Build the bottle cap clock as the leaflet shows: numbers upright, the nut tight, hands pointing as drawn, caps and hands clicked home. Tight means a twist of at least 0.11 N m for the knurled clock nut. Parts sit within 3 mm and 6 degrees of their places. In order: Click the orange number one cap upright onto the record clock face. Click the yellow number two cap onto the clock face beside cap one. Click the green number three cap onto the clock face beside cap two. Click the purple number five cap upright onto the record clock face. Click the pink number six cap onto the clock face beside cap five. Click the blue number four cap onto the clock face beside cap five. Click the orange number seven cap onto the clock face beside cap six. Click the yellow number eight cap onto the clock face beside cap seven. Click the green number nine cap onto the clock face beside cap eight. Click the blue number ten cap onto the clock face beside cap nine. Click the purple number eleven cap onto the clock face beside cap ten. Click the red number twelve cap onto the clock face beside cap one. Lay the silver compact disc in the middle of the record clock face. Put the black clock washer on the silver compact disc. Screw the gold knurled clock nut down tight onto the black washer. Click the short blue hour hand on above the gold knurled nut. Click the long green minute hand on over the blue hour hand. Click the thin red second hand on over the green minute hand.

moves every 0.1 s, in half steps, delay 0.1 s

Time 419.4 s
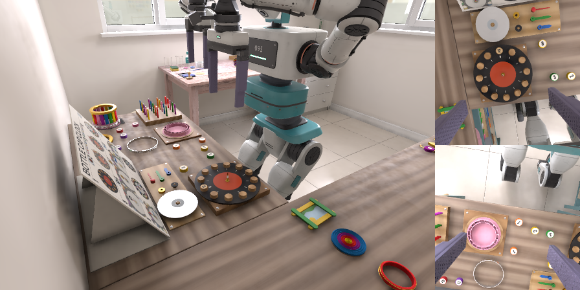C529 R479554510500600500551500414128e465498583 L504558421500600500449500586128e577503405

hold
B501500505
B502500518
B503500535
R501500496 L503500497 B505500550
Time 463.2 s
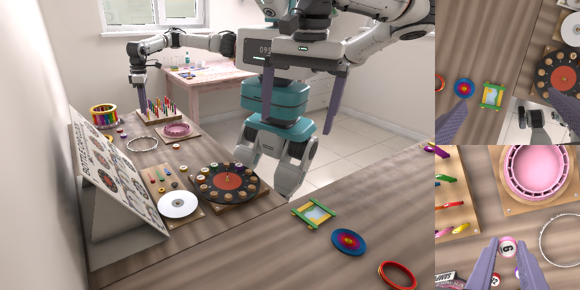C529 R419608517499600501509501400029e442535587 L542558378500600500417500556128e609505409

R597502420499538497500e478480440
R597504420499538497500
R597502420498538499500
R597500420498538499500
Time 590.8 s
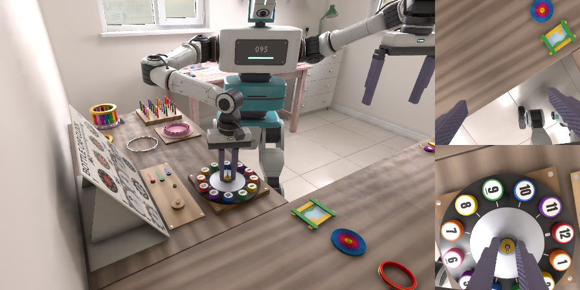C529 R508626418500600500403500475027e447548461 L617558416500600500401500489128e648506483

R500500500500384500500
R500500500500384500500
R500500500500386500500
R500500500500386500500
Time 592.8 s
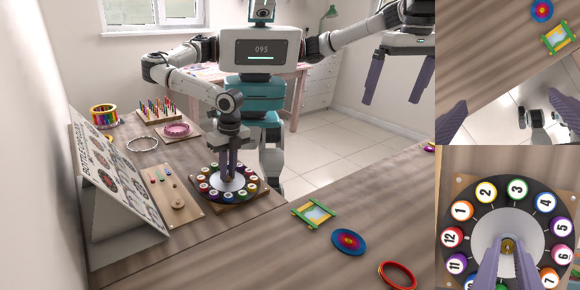C529 R508626418500600500588500548021e447546461 L617558416500600500401500489128e648506483

R500500500500610500500e500496500
R500500500500612500500
R500500500500612500500
R500500500500612500500
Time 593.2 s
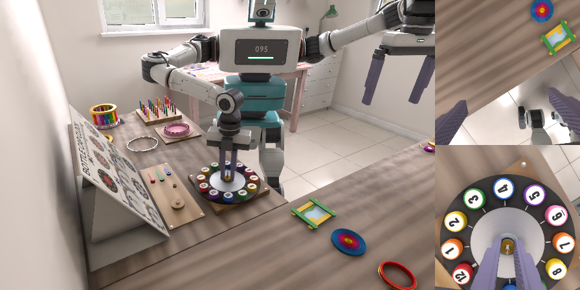C529 R508626418500600500591500459021e447546460 L617558416500600500401500489128e648506483

R500500500500612500500
R500500500498614499500
R500500500498614499500
R500500500500612500500
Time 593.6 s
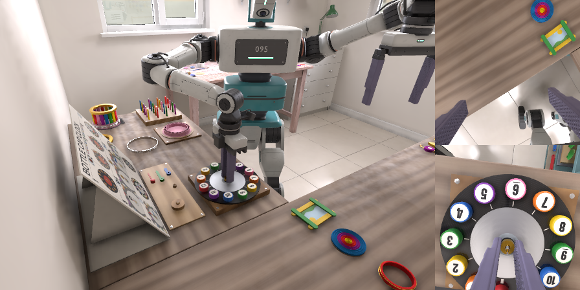C529 R508626418500600500529500404021e447547461 L617558416500600500401500489128e648506483

R500500500500612500500e500498500
R500500500498612499500
R500500500498612499500
R500500500500614500500
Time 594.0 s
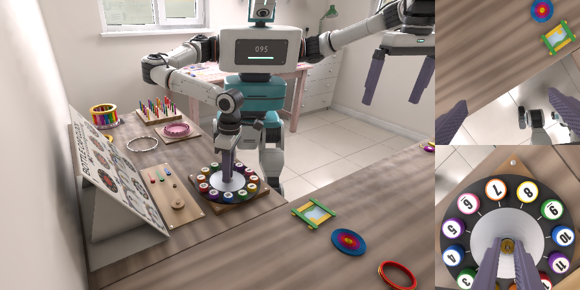C529 R508626418500600500448500415021e447548461 L617558416500600500401500489128e648506483

R500500500500614500500
R499500502500612500500
R499500502500612500500e497498501
R500500500500612500500
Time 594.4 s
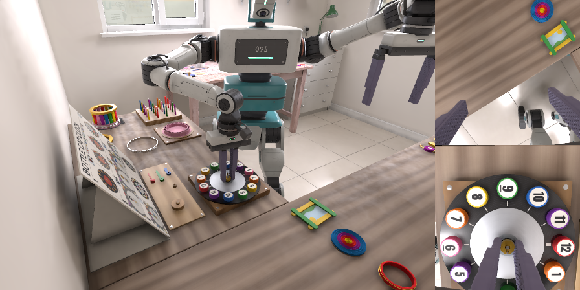C529 R508626418500600500401500483021e447548461 L617559416500600500401500489128e648506483

R500500500500612500500
R500500500500612500500
R500500500500614500500
R500500500500614500500
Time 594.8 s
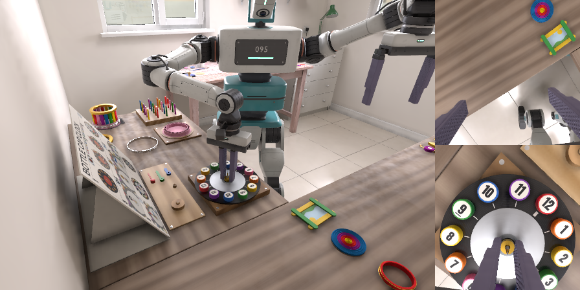C529 R508627418500600500422500563021e447549461 L617558416500600500401500489128e648506483

R500500500500612500500
R500500500500604500500
R500500500500566500500
hold
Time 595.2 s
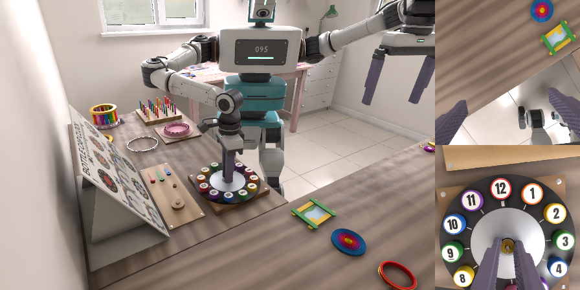C529 R508627418500600500479500598021e447550461 L617558416500600500401500489128e648506483

hold
R500500500500500500500
hold
R500500500500500500510
R500500500500500500506
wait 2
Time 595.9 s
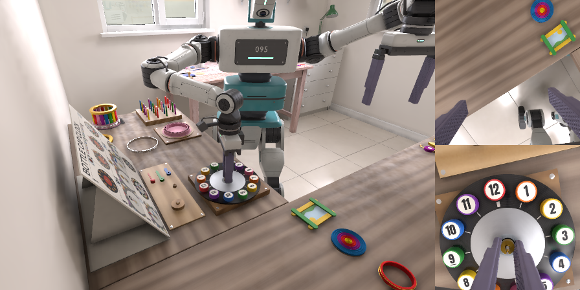C529 R508627418500600500483500599030e447551461 L617558416500600500401500489128e648506483

R500500500500492500500
R500500500500452500500
R500500500500408500500e501488498
R500500500500388500500
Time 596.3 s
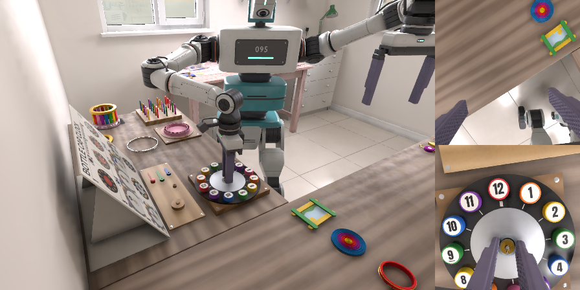C529 R508627418500600500468500595027e447551461 L617558416500600500401500489128e648506483

R500500500500386500500
R500500500500386500500
R500500500500384500500
R500500500500384500500
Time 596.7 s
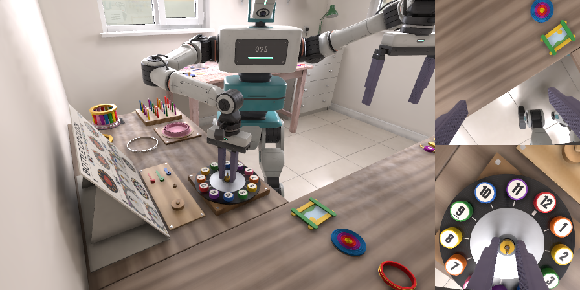C529 R508627418500600500404500528027e447549461 L617558416500600500401500489128e648506483

R500500500500386500500
R500500500500386500500
R500500500500384500500
R500500500500384500500
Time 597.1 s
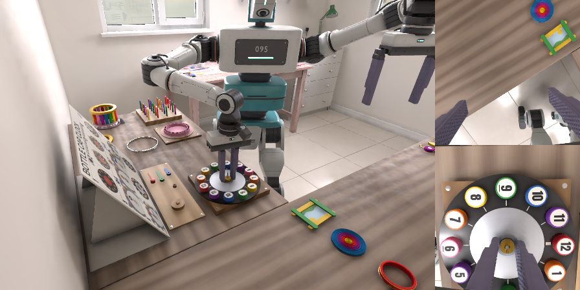C529 R508627418500600500417500445027e447548461 L617558416500600500401500489128e648506483

R500500500500384500500
R500500500500386500500e501488498
R500500500500386500500
R500500500500384500500
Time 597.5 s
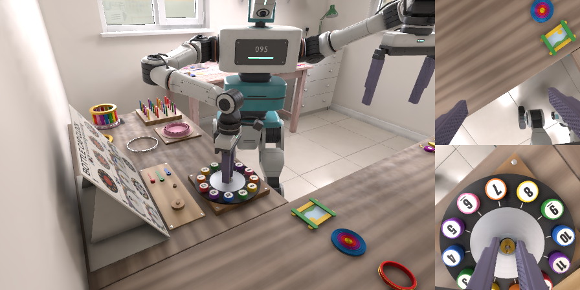C529 R508627418500600500478500403027e447547461 L617559416500600500401500489128e648506483

R498500499502384501500
R500500500502386501500
R500500500500386500500
R500500500500384500500
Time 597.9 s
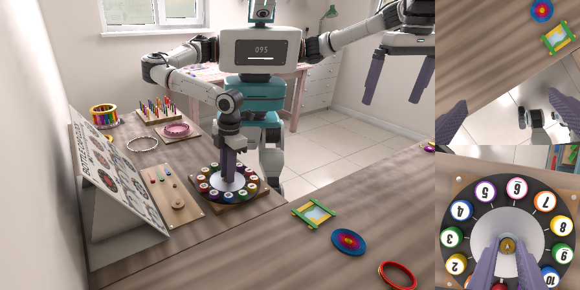C529 R508627418500600500568500427027e447547461 L617558416500600500401500489128e648506483

R500500500500384500500
R500500500500386500500
R500500500500386500500
R500500500499384502500e503494499
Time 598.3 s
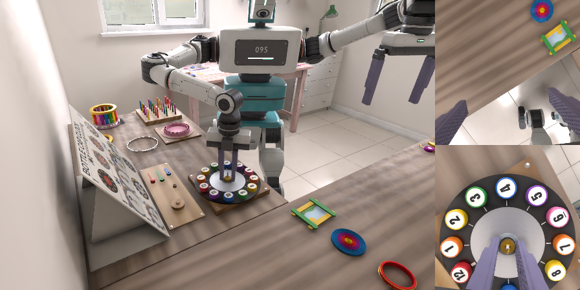C529 R508627418500600500600500505027e447547461 L617558416500600500401500489128e648506483

R500500500499392502485
R500500500500434500500
R500502500500476500500
R500500500500496500500
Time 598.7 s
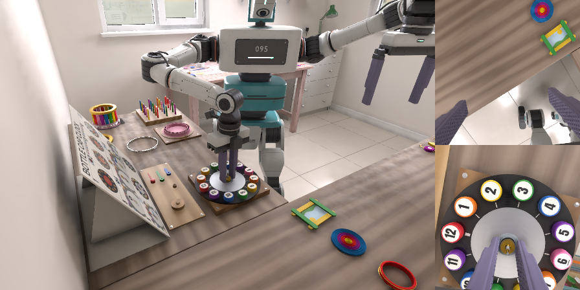C529 R508627418500600500578500562027e447546461 L617558416500600500401500489128e648506483

hold
R500500500
R500500500500508500500
R500500500500548500500
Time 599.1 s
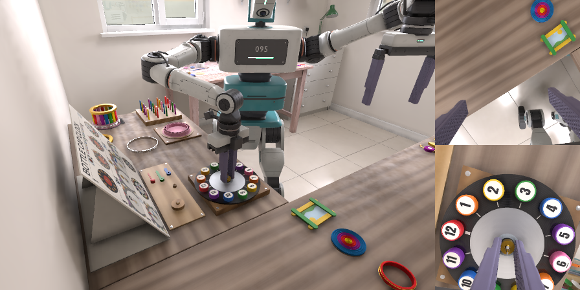C529 R508627418500600500578500563021e447546461 L617558416500600500401500489128e648506483

R500500500500590500500
R500500500500608500500
R500500500500612500500e500496500
R500500500500612500500
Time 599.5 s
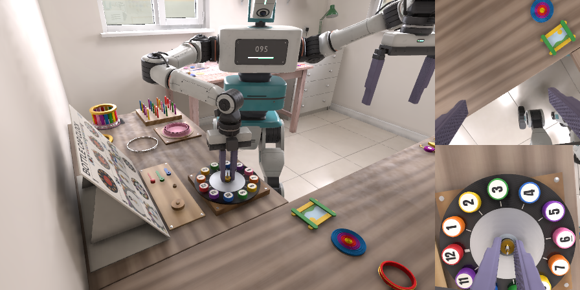C529 R508627418500600500600500502021e447546461 L617558416500600500401500489128e648506483

R500500500500612500500
R500500500500614500500
R500500500500614500500
R500500500498612499500
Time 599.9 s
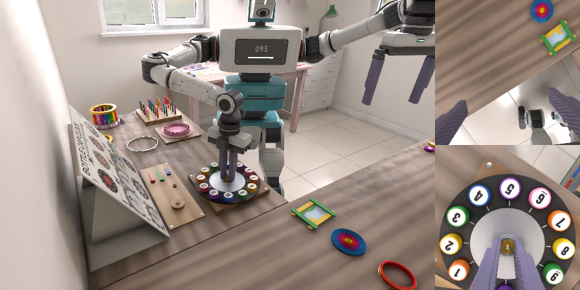C529 R508627418500600500567500426021e447547460 L617558416500600500401500489128e648506483

R500500500498612499500
R500500500500612500500
R500500500500612500500e500498500
R500500500498612499500
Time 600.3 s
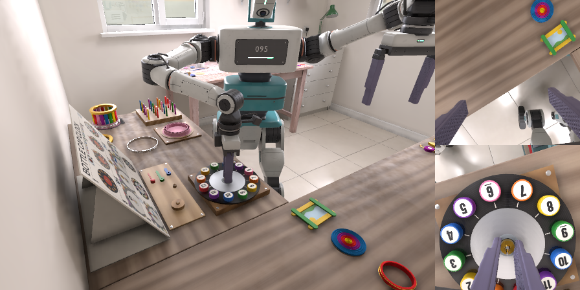C529 R508627418500600500489500401021e447548461 L617558416500600500401500489128e648506483

R500500500498614499500
R500500500500614500500
R500500500500612500500
R500500500500612500500
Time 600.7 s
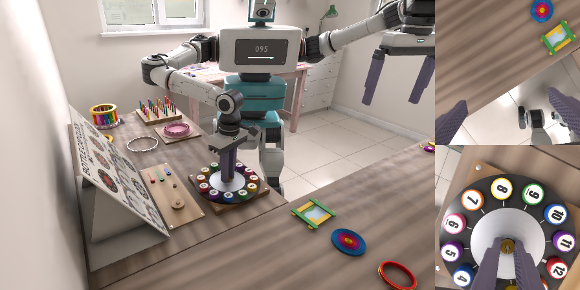C529 R508627418500600500418500443021e447549461 L617558416500600500401500489128e648506483

R500500500500612500500
R500500500500612500500e497498501
R500500500500614500500
R500500500499614502500
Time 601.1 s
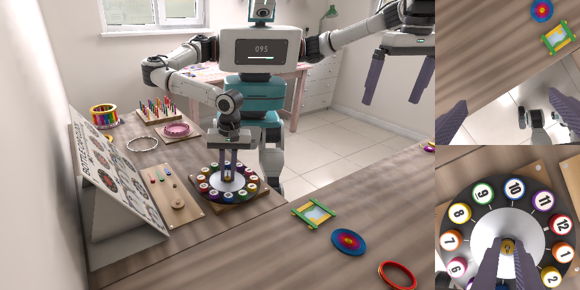C529 R508627418500600500403500524021e447549461 L618559416500600500401500489128e648506483

R500500500500612500500
R499500502500612500500
R497500501500608500500
R497500501500568500500
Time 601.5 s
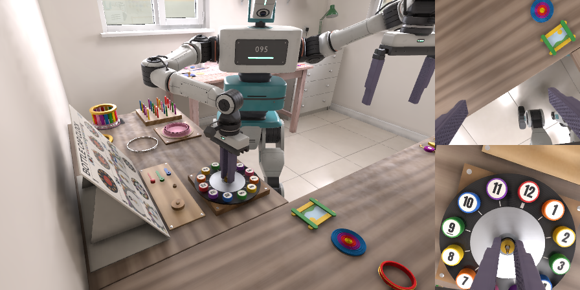C529 R508627418500600500444500583021e447550461 L618558416500600500401500489128e648506483

hold
R499500502502506501500
hold
hold
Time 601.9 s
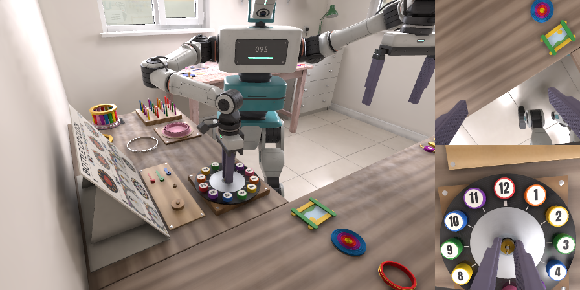C529 R508627418500600500471500596021e447550461 L617558416500600500401500489128e648506483

R499500502500500500510
R499500502499500502509
hold
hold
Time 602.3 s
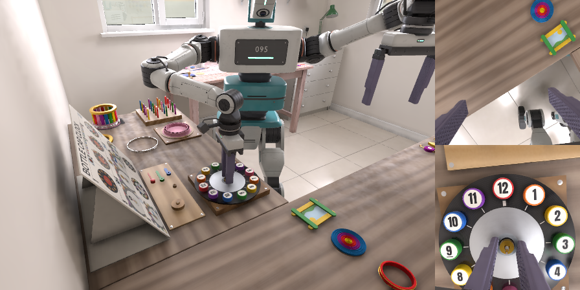C529 R508627418500600499471501596031e447550461 L617558416500600500401500489128e648506483

R500498500
R500482500
R497462501501498498500
R483438504500482500500
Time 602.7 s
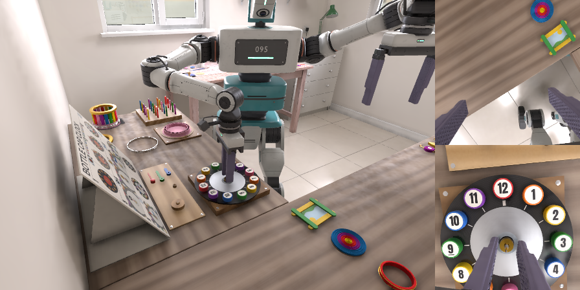C529 R508624418500600499471501596030e447550461 L617558416500600500401500489128e648506483

R464426510502462501500
R428448519502432501500
R394482530500406500500e417484554
R377500534500396500500e409492570
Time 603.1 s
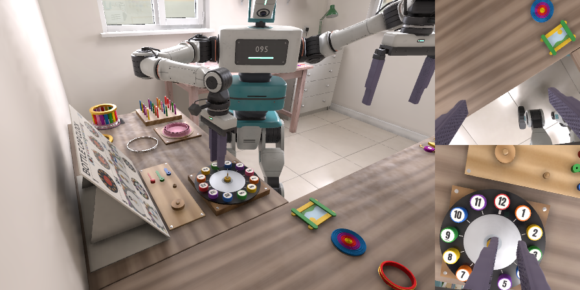C529 R496612421500600500437500578030e439544465 L618559416500600500401500489128e648506483

R377504536502394501497e415494576
R379512535502394501500
R385522533502394501500
R404544527501400503500
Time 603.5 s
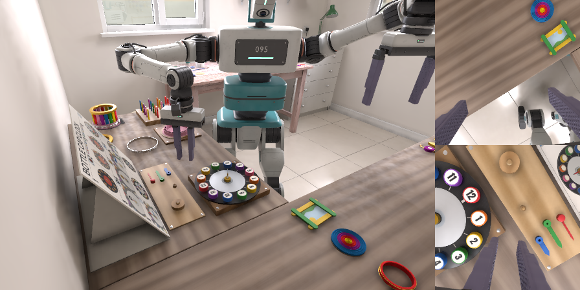C529 R466615430500600500400500500028e416543486 L618558416500600500401500489128e648506483

R426560521499412502500
R457556511500436500500
R483540504500460500500
R496520500499480502500
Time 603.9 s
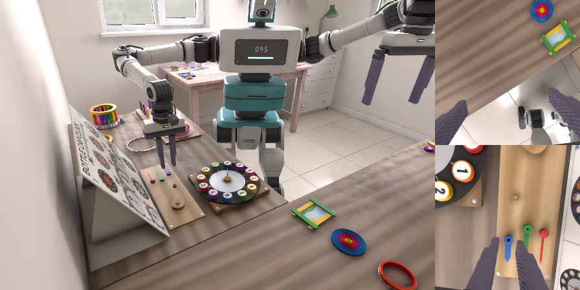C529 R456625433501600500411500454027e412546493 L617558416500600500401500489128e648506483

R500506500
hold
hold
R501510498
